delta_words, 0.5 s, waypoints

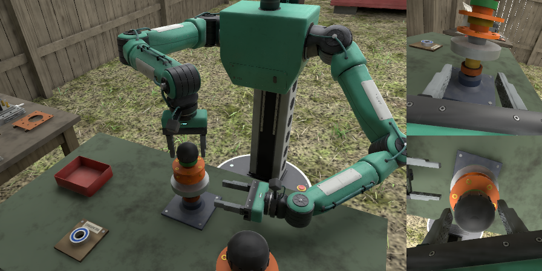R -64 505 655, 0 100 0, -100 0 3, 72. L 28 630 621, -94 0 33, 33 0 94, 70. Base. Camera 715, -2 57 82, 100 4 0

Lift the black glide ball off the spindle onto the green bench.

R up 1 cw 61 L right 0 B500500500
